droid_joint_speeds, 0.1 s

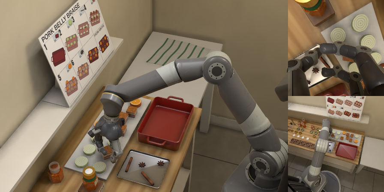R joints 4 36 39 88 -37 65 34, 628 277 105, 7 15 -99, 97 -25 3, 68, tips 0 -47 176, 30 -21 141, 0 45 178, -30 -21 141. Torso joints 676. Base. Camera -219 1076 1376, 48 -59 -65, -78 -62 -1

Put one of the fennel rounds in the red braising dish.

[-0.01, 0.04, 0.01, 0.01, -0.03, -0.04, 0.05, 0.55, 0.000, 0.000, 0.000, 0.000, 0.000, 0.000, 0.000, 0.000, 0.000, 0.000, 0.000, 0.000, 0.011, 0.000, 0.000, 0.00]
